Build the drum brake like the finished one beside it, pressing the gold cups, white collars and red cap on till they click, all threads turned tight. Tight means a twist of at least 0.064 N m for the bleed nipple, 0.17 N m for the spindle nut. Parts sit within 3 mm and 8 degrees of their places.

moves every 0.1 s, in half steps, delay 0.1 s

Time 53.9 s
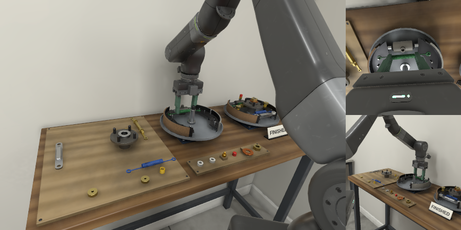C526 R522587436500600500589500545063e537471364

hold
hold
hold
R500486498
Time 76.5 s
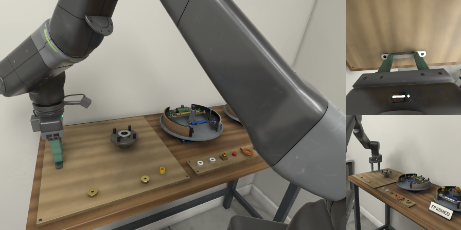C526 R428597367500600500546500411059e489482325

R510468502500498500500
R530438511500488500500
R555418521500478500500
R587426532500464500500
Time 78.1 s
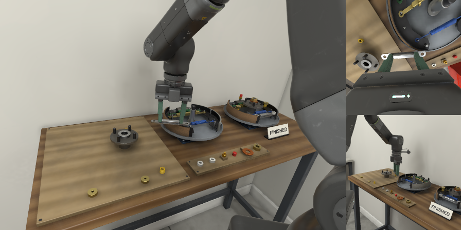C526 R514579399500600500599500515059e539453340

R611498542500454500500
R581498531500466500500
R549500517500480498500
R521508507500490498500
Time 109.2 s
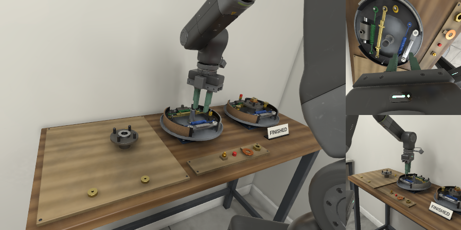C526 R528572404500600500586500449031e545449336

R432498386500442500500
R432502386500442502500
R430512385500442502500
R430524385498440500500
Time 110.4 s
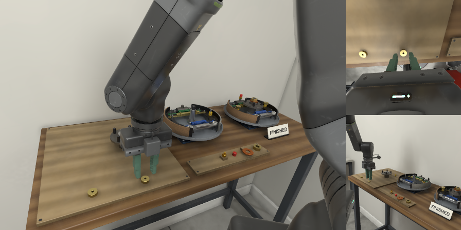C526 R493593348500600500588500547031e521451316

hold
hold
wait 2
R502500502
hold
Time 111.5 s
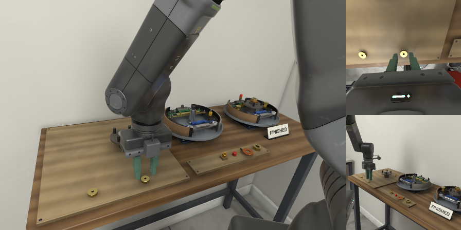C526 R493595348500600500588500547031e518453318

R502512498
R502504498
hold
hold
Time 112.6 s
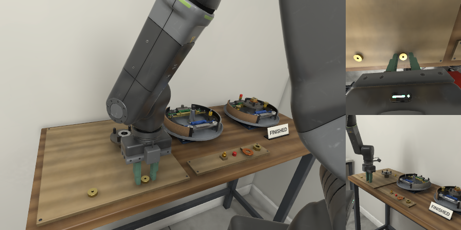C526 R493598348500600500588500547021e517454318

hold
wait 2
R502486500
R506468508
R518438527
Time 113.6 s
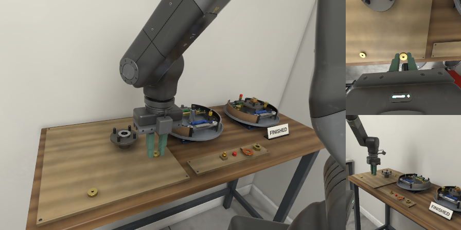C526 R504578365499600500588501547020e536446319

R573488619500502498500
R575500620
R578502618
R576500618
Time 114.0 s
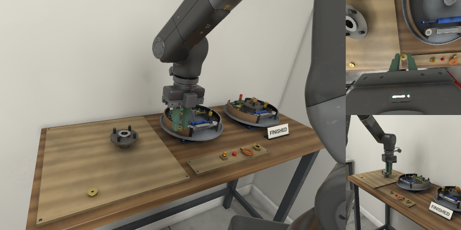C526 R520576391500600499589501546020e541449333

R575502620
R576502618
R576502616502502498500
R571500611
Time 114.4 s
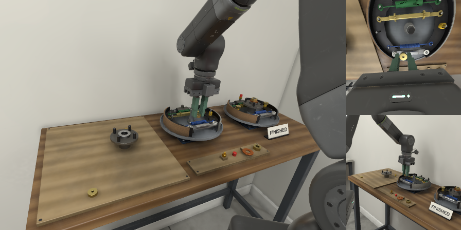C526 R535576414500600499589501546020e547456349

R563500601
R547500572
R529502544
R512508517
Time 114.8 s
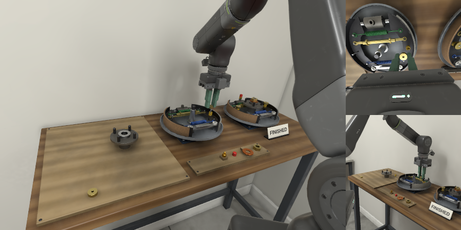C526 R547577434500600500589500546020e551462359

R505512503
R500508498
R500502498
hold
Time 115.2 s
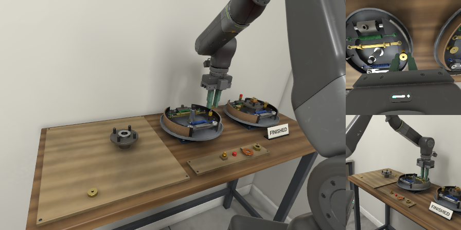C526 R548578434500600500589500545020e551463361

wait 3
R501498496
hold
hold
R500498498
hold
hold
R500500498
R500502498498500500500
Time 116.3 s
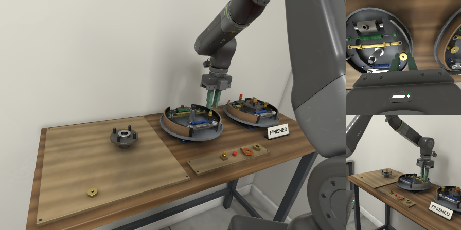C526 R548579434500600500589500545020e551463361

R502506498
R502508498
R500508498
R500508498
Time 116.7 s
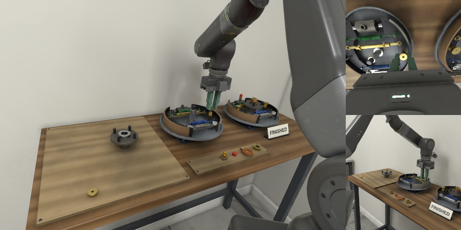C526 R548581434501600499589500545020e551464362

R500510498
R503508497
R503504497
hold
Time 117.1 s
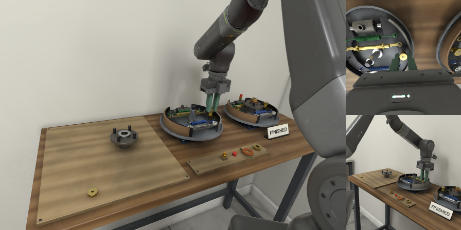C526 R548582434500600499589500545020e551465363

hold
R500500498500500500510
R500500498500500500507
hold
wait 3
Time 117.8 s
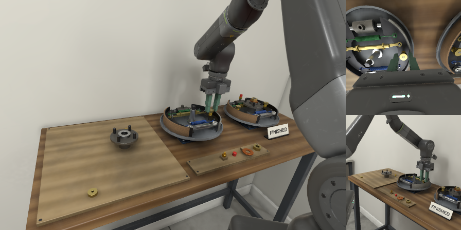C526 R548582434501600499589500545027e551465363

R502496498
R502490498
R500486498
R500486498
R500490498
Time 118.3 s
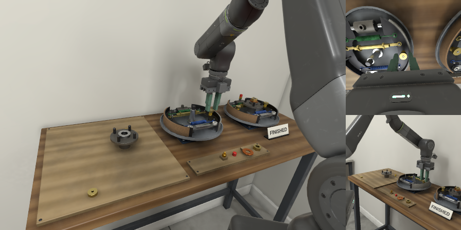C526 R548581434500600499589500545027e551464362

hold
hold
R502498498502500500483
hold
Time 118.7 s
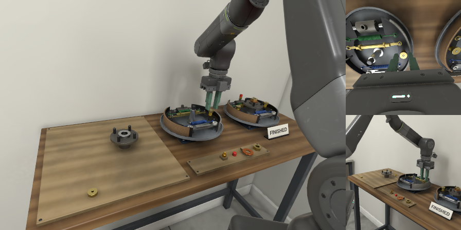C526 R548580434500600500589500545027e551464361

hold
hold
R500500498
R500504498
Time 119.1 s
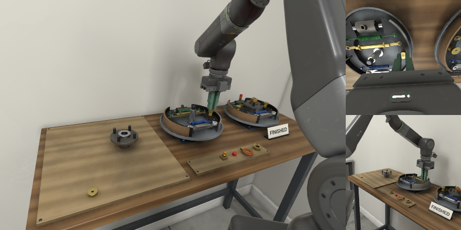C526 R548580434500600500589500545010e551464361

R501510496
R501514496
R501518496
R501524496
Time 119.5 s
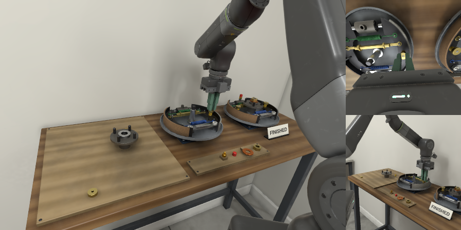C526 R548581434500600500589500546010e551465362

R501528496
hold
hold
R499502496
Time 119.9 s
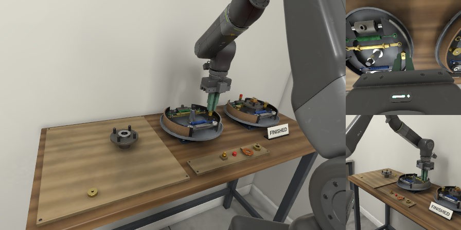C526 R548581434500600501589500546010e551465362

R495476495500498500500
R476450488502494500500
R452440477502488500513
R422460466500482500500
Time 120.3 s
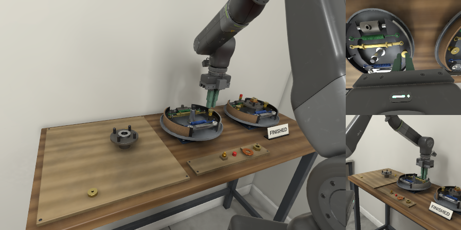C526 R544574433500600501588500548010e549460356

R398484460500476500500
R385496455500474500500
R382498452500472500500
R382498452500472500500
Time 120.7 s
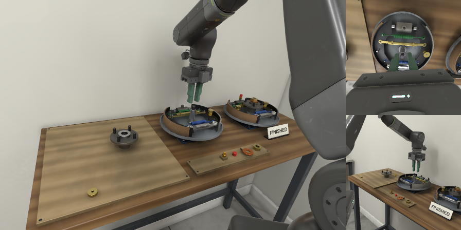C526 R517571423500600501575499566023e538459350

R384502453500472502500
R384512453500472502500
R382524452500474500500
R384546451500474500500
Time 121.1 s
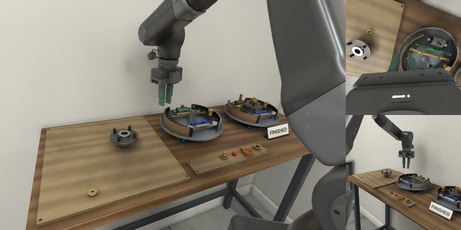C526 R494573414500600501562499579023e525462345

R389562454500474502500
R410568463500478502500
R434564473500484502500
R465544484500492502500
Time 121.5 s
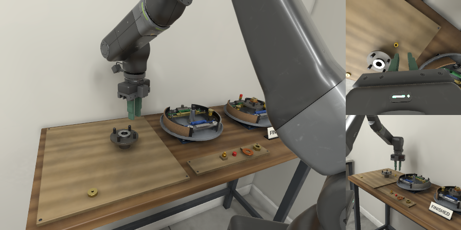C526 R472587406501600500547499588023e511472346

R487522493500496502500
R499506496
R500500498
hold
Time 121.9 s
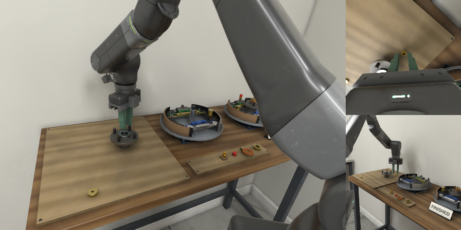C526 R468591404500600500544500590023e509473346

hold
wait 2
R502512498
R502526498
R502524498
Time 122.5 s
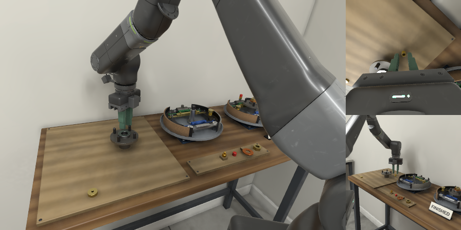C526 R468594404500600500544500590023e508475347

R502512498
hold
hold
R502498498500500500477
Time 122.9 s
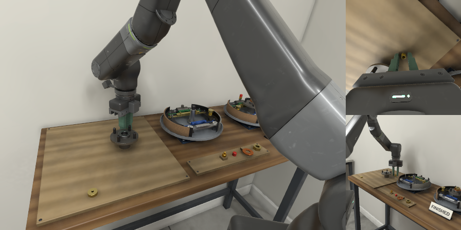C526 R468596404500600500544500590023e508476347

hold
hold
hold
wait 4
R502484498
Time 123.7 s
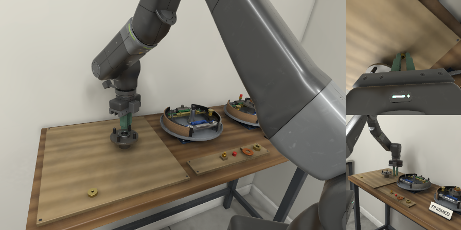C526 R468596405500600500544500590013e508476347

R510466500500494500500
R534438506500478500500
R561416512500460500500
R596416522500438500500
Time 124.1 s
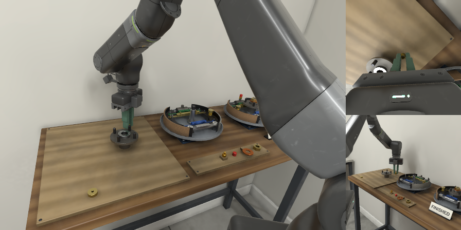C526 R475584406500600500529500596013e515468345

R621436528500422500500
R627466529500418500500
R617488527500422498500
R586498520500442498500
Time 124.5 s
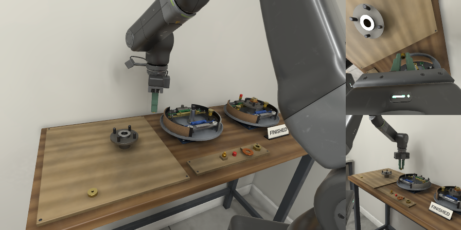C526 R502575412499600500470500595013e531459346

R553500512500464498500
R526506504502482498500
R510512500
R502510498
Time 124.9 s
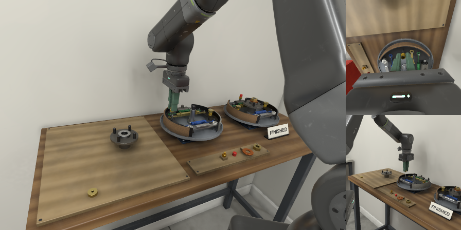C526 R509576414500600500454500589013e534459347

hold
hold
hold
hold
R500500498500500498500
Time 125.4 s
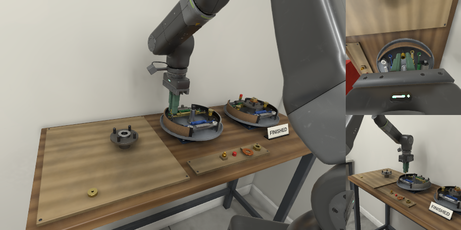C526 R509577414500600500455500589013e533459347

R500504498
R502508498
R502510498
R502510498
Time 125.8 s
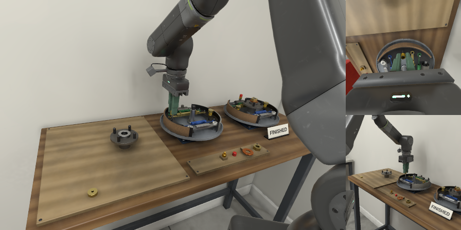C526 R509579414501600500455500589013e532460348

R503510497
R503508497
R500508498
R500510498
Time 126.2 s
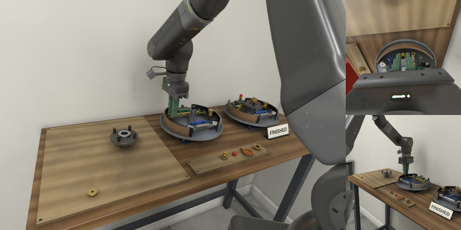C526 R509582414501600500455500589013e532461349

R502510498
R502508498
R500508498
R500510498
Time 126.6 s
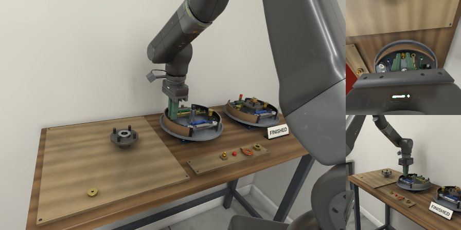C526 R509584414501600500455500589013e531462350

R502510498
R502506498
hold
hold
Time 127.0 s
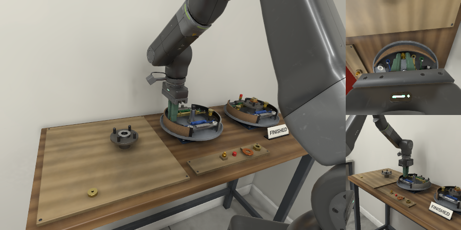C526 R509586414501600500455500589013e531463351

R501500496500500500510
R501500496500500500507
hold
R502500498
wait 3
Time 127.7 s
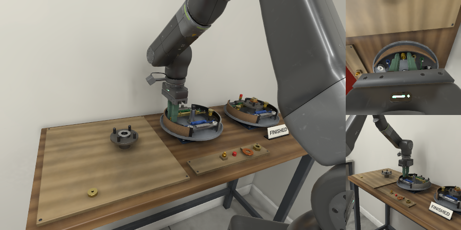C526 R509586414501600500455500589020e531463351

hold
R500486498
R501472496
R495456487500506500500
R488448473500514500511
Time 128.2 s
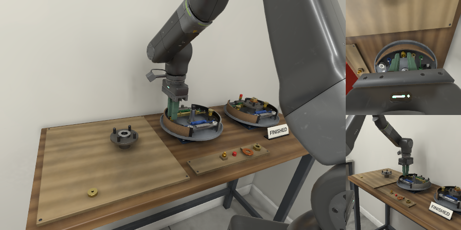C526 R508580413501600500456500590020e532460348

R474460445500528500500
R459482421500544500500
R449494402500554502500
R443498392502558502500
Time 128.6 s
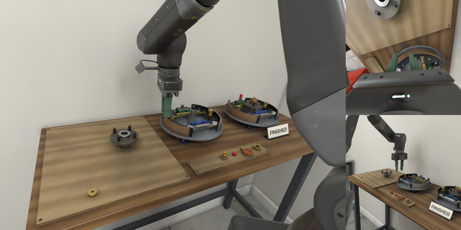C526 R499575398501600500485500599031e531454337

R441498388500562500500
R441498388500562500500
R441498388500562502500
R441500388500562502500
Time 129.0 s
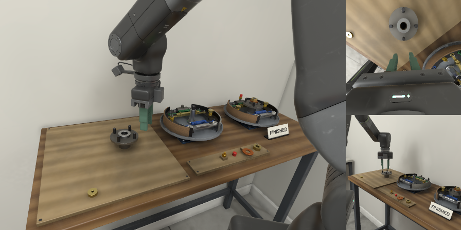C526 R484575370501600501537499593031e527450323

R441506388500562502500
R441514390500562502500
R443534391498562502500
R444554397498558502500
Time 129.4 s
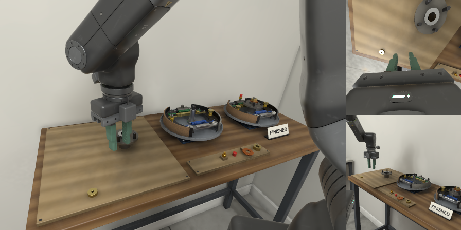C526 R472579349501600501571499570031e520451312

R454564416500548502500
R467562437500536502500
R483544465498520502500
R493524486498508502500
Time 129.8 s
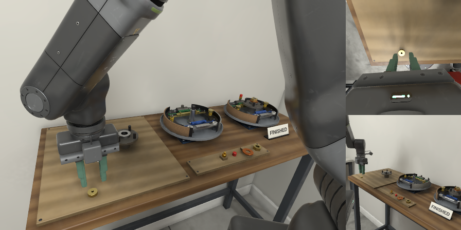C526 R464592334500600500588499548031e509457307

hold
hold
hold
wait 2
R502500502
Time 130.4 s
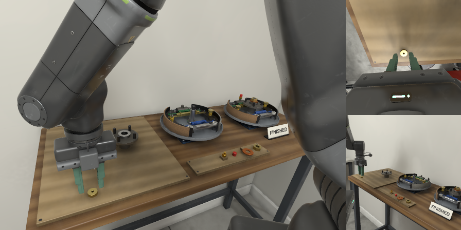C526 R464593334500600500588500547031e508457307

hold
R502500502
hold
hold
R504512501
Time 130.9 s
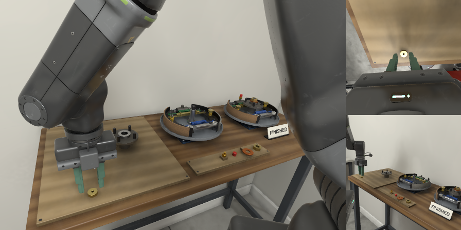C526 R464593335500600500588500547031e508457307

R504526501
R502522500
R502512498
hold
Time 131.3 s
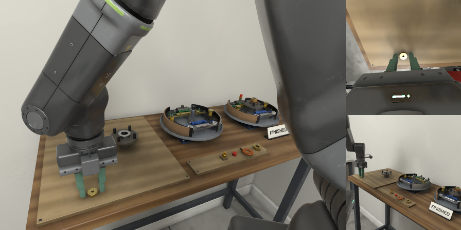C526 R464597335500600500588500547031e505460308

hold
R502500500500500500469
hold
hold
hold
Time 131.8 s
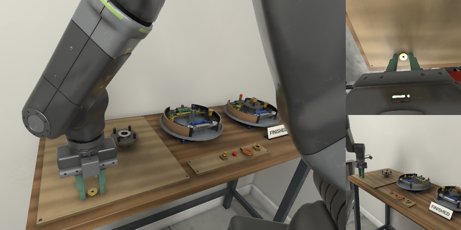C526 R464598335500600500588500547021e505460308

hold
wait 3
R502488500
R505472505
R513444524
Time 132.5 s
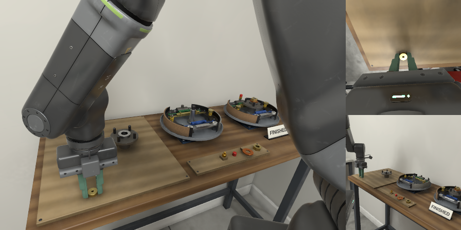C526 R464596335500600500588500547020e507458308

R525424545
R541420571
R554430594
R559456608500502500500
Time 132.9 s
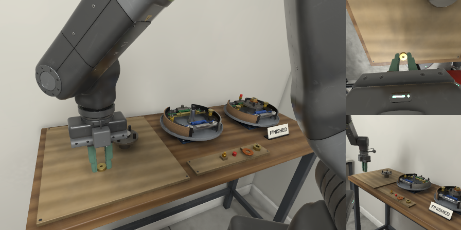C526 R471580347500600500588501547020e521450312

R562482613
R564496615
R564500613
R564502613502502498500
